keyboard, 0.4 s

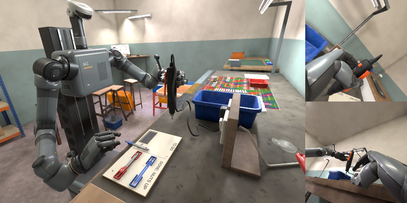R -153 351 502, 83 17 54, 27 -95 -12, 8, tips 17 29 123, 25 63 125, 6 43 74, -13 40 66. L 67 149 595, -30 2 -95, -95 1 30, 40, tips 16 -18 124, 26 -75 124, 6 -75 125, -13 -39 59. Base. Camera 370, -2 37 93, 100 5 0

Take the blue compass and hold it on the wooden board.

L> x15
